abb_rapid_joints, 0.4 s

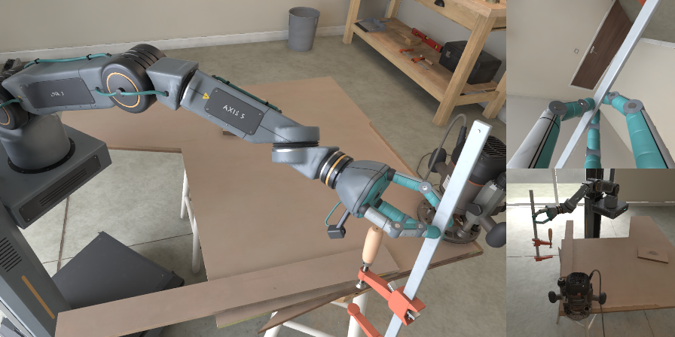R joints 82 65 43 -129 30 27, 92 -919 1156, -24 -97 -5, 97 -24 0, 12, tips 0 -1 143, 16 14 149, -13 15 148. Torso joints 530. Camera -315 -840 1553, 65 34 -67, 49 -87 3
MoveAbsJ [82.1,64.7,42.5,-129.0,30.2,27.5], vmax, fine, tool0;
g_MoveTo 12.1;
Set_thumb [0.0,-1.3,142.7];
Set_index [16.1,14.1,149.1];
Set_middle [-12.6,14.8,147.6];
Set_torso [529.8];

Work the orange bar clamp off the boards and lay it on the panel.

MoveAbsJ [78.1,48.7,76.8,-148.1,47.6,43.0], vmax, fine, tool0;
g_MoveTo 0.0;
Set_thumb [0.0,12.4,133.8];
Set_index [8.8,2.2,144.6];
Set_middle [-9.0,3.0,144.6];
